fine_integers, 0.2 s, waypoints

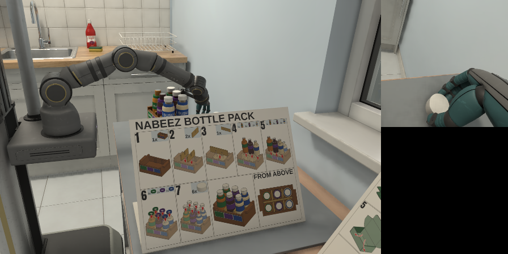R 643 140 24, -13 16 -98, 78 62 0, 30, tips 13 16 105, 18 59 106, 3 58 106. Base. Camera 240 -1138 540, 25 89 -39, 97 -26 2
64276,14010,2446,-12823,-26575,-1299,3034,1284,1591,10493,1806,5928,10566,307,5843,10562,0,0,0

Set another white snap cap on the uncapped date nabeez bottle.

64276,14010,2646,-12794,-26601,-1271,1332,1388,3498,10053,1759,4709,10253,397,5292,10389,-18,31,1
